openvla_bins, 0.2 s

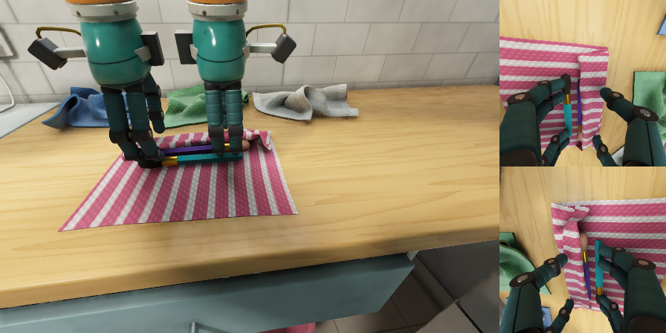R -35 -52 320, -2 69 72, 11 72 -69, 45, tips 0 -32 145, 12 30 146, -12 31 147. L -141 -42 311, -1 72 69, -11 -69 72, 51, tips 0 35 145, 12 -34 147, -12 -34 147. Base. Head -11 35. Camera 1059, 0 -82 -57

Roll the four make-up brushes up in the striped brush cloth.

128 132 131 128 128 128 91 128 128 128 128 128 128 128 128 128 129 131 130 128 128 128 104 128 128 128 128 128 128 128 128 128 128 128 128 128 128
